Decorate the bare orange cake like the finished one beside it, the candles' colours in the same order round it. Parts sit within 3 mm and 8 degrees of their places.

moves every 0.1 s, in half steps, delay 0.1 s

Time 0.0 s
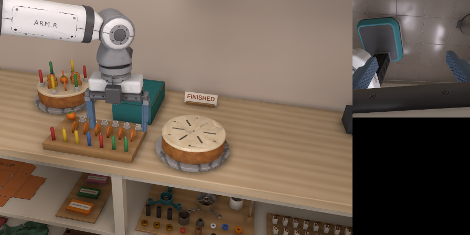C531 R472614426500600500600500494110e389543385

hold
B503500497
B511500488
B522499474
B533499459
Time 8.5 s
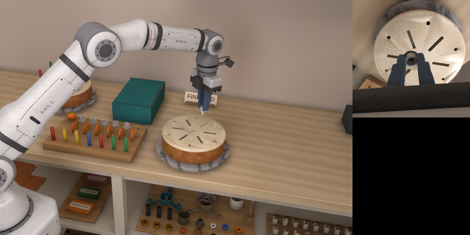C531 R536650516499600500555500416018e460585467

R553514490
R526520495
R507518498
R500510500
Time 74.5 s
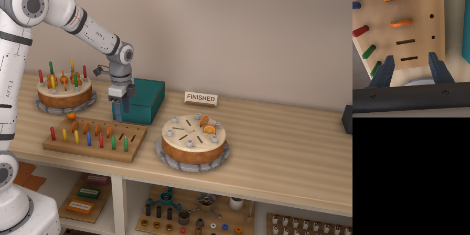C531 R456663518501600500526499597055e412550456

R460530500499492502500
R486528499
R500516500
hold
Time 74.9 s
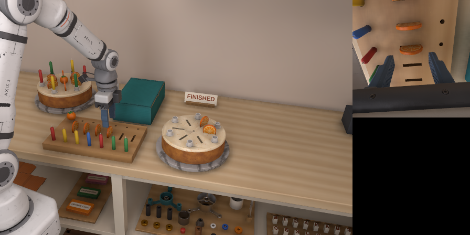C531 R449669518500600500521500598055e412551458

R500500500
hold
hold
R500514500
R498530499
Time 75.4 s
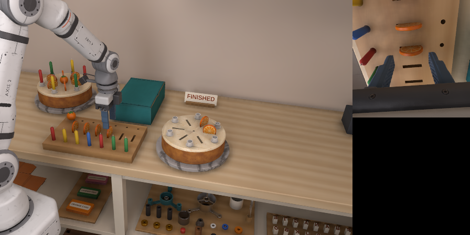C531 R449669518500600500521500598055e412551458

R498546499
R500546500
R500536500
R500520500
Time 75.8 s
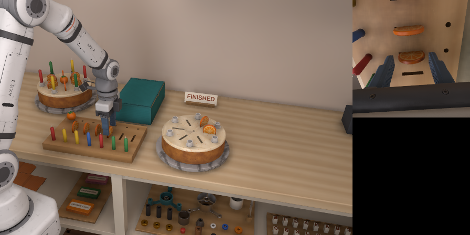C531 R449678518500600500521500598055e415554463

hold
R500502500
hold
R500500500500500500487
hold
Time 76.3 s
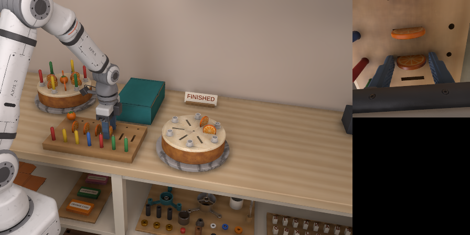C531 R449680518500600500521500598055e415554463

hold
hold
hold
hold
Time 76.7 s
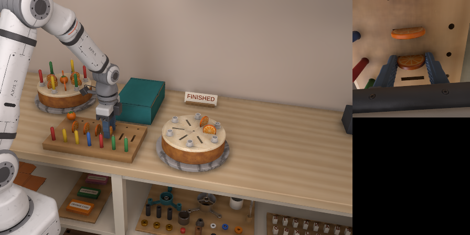C531 R449679518500600500521500598043e415554463

R500490500
R500470500
R514448495500496500500
R536434489500488500500
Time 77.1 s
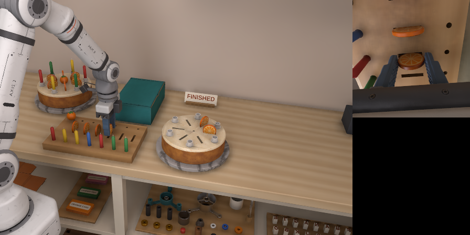C531 R450674518500600500520500598042e414552460

R563432482500484500500
R585442476500482500500
R602454471500480500500
R608464469500480500500
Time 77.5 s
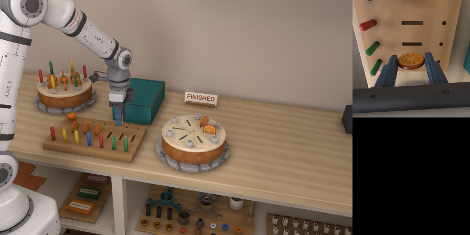C531 R465662513500600500508500600042e417551455

R608470469500480500500
R608476469500480500500
R610480467500480500500
R612484467500480497500
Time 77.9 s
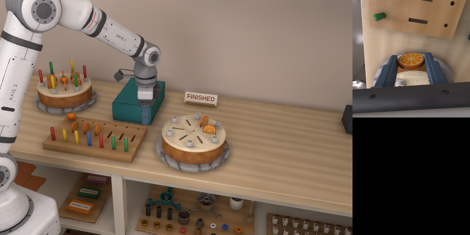C531 R487657507499600500494500600042e426554454

R611486468500480497500
R611488468500480500500
R611494468500480500500
R611498468501482498500
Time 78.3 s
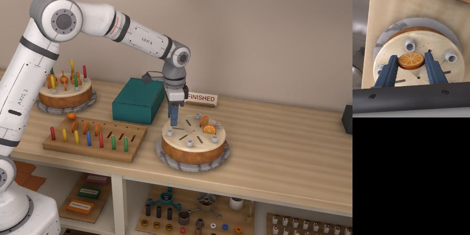C531 R510654500499600500480500598042e439560454

R599504472501484498500
R581510476500486500500
R555518484498490499500
R525522494498494499500
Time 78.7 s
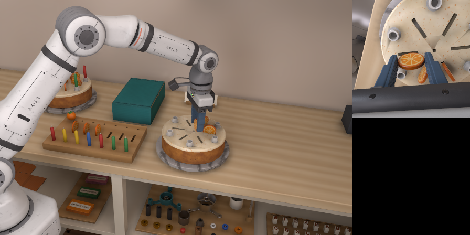C531 R527656495499600500470500595042e450568454

R506520499
hold
hold
hold
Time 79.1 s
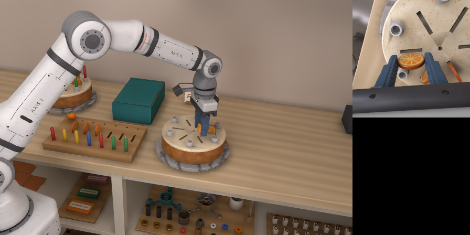C531 R528659495500600500469500595042e451569455

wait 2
R500508500
R503516500
R503520500
R501518498
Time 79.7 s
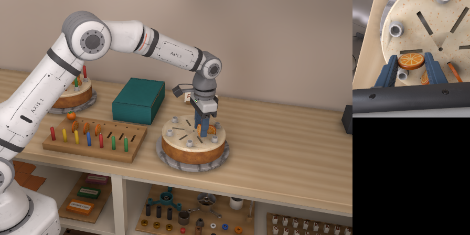C531 R528661495500600500469500595042e452570455

R498516499
R498516499
R500514500
R500512500
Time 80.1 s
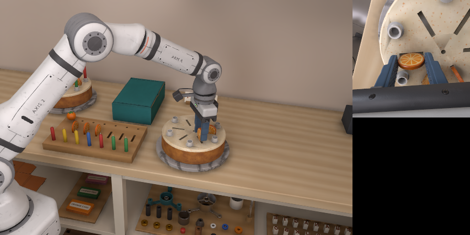C531 R528664495500600500469500595042e452570455

R500508500
R500506500
hold
hold
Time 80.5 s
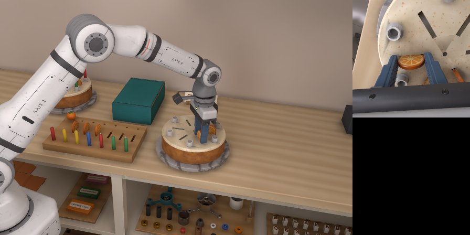C531 R528666495500600500469500595042e453571456

hold
R500500500501500498513
hold
hold
hold
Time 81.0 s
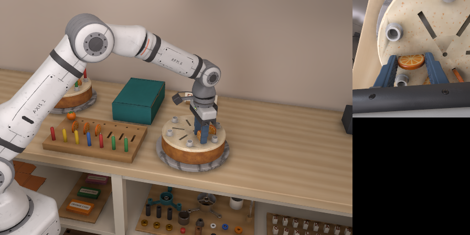C531 R528666495501600500469500595053e452571456

hold
hold
R500488500
R500472500
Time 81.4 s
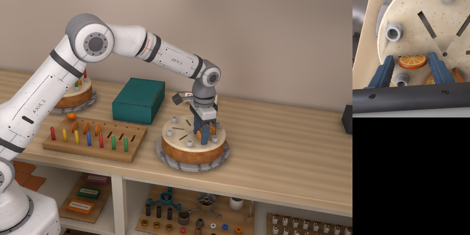C531 R528666495500600500469500595055e452570455

R500452500
R497442500
R481446506500504500500
R452464514499510502500
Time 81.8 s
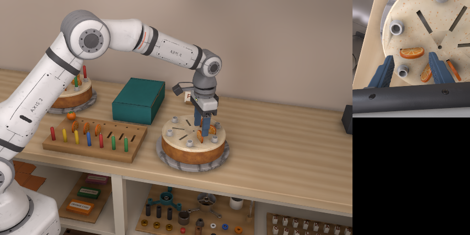C531 R527656495501600500470500595055e449567454

R422484521499514502500
R402496527500516500500
R393502530500516500500
R390504530500518500500
